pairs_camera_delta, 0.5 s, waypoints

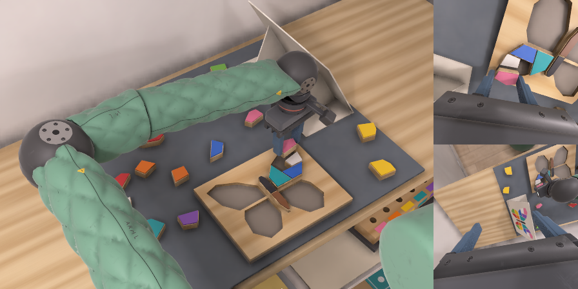R 353 -321 1169, 0 67 75, -89 35 -31, 110. L 157 -3 1378, 0 66 75, -75 49 -44, 47. Camera 1092, 0 -66 -75

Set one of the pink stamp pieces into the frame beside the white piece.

R: position x=+0 y=+0 z=+0 | L: position x=+0 y=+4 z=+2 grip=-4
